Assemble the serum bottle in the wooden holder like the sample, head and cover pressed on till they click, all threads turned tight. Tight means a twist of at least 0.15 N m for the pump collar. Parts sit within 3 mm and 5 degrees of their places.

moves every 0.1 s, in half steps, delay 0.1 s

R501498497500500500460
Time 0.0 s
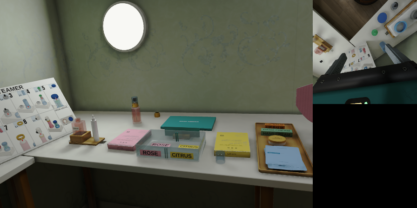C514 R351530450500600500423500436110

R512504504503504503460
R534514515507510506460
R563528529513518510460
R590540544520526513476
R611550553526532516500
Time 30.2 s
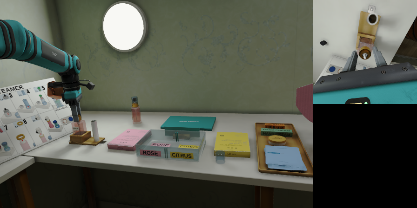C514 R410575509500600500529500404044

R499496496498350501500
R499496498500366500500
R499496498500388500500
R499496498500426500500
hold
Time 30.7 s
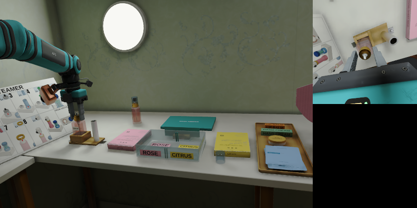C514 R410575509500600500594500465044

R499498498500484500500
hold
hold
R500498496500500500460
R500496496500500500460
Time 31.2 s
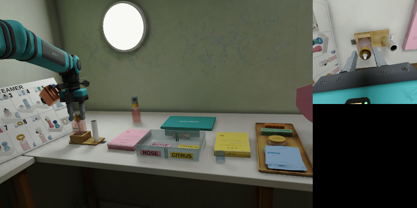C514 R410575509500600500597500476044

R500496496500500500460
R499496498500500500490
R499496498500504500490
R499496498500528500490
R499496498500558500500
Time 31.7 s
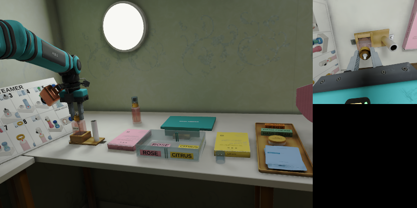C514 R410575509500600500596500473030

R501496497500594500500
R501496497500622500500
R501496497500640500500
R499496498500648500500
R499496496500650500500
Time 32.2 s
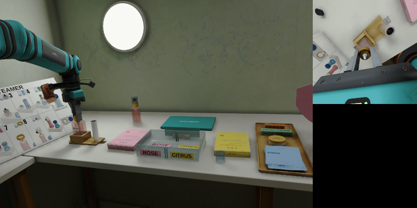C514 R410575509500600500549500413030

R499496496500652500500
R499496496502652499500
R499498498500652500500
R501498497500652500500
R499498498500652500500
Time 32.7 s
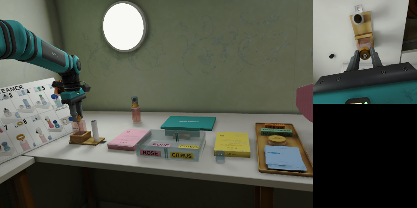C514 R410575509500600500451500413030

R499496498500654500500
R499496498500654500500
R499496498500654500500
R499498498502652499500
R499498496502652499500
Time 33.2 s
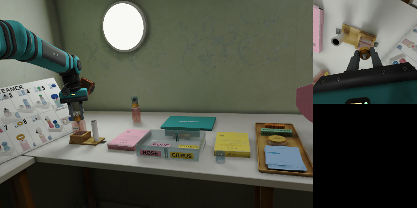C514 R410575509500600500400500498030

R499498498502652499500
R499496498500652500500
R499496498500652500500
R499496498500652500500
R499496498500652500500
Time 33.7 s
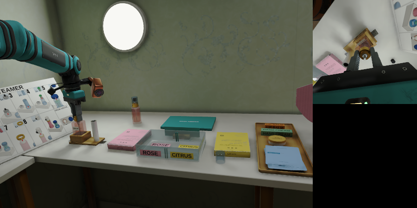C514 R410575509500600500446500584030

R499496498500654500500
R501496497500654500500
R501496497500654500500
R501496497500652500500
R499496498500652500500
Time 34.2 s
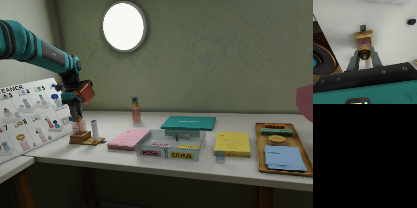C514 R410575509500600500545500589030

R499496498500648500500
R499496498500634500500
R501496497500612500500
R501496497500576500500
R501496497500542500514
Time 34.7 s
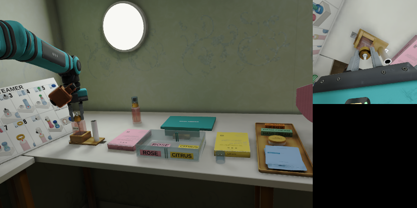C514 R410575509500600500597500525030

hold
hold
hold
hold
hold
R499498498500472500500
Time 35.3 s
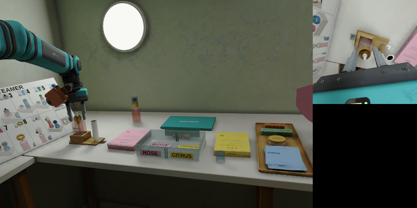C514 R410575509500600499599500517044

R499498498500440500500
R499498498500402500500
R499496498502376499500
R499496496502360499500
R499496496500352500500
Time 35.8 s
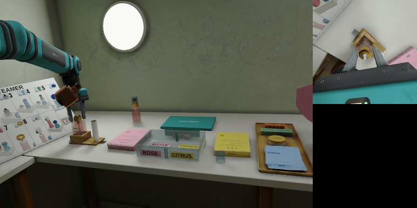C514 R410575509500600500571500571044

R500496496500348500500
R501498497500348500500
R501498497500348500500
R499498498500348500500
R499496498500346500500
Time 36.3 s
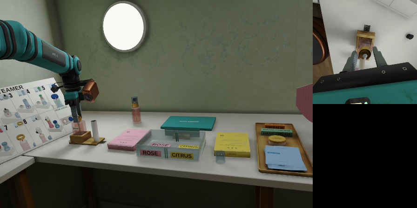C514 R410576509500600499476501597044

R499496498502346499500
R499496498503348501500
R499496498503348501500
R501498497500348500500
R501498497500348500500
